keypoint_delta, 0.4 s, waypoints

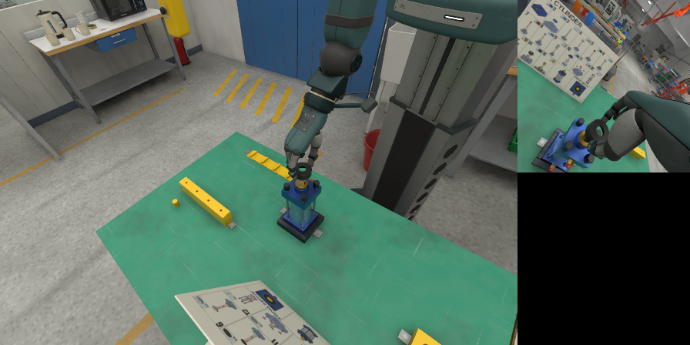R 56 412 395, 0 100 0, -78 0 -63, 23, tips 16 20 124, 15 72 125, 6 44 63. Base. Camera 645, -8 72 69, 99 11 0

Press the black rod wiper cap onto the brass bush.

R500520500489500491511500509t500516497i502483496m500500500 B500500500
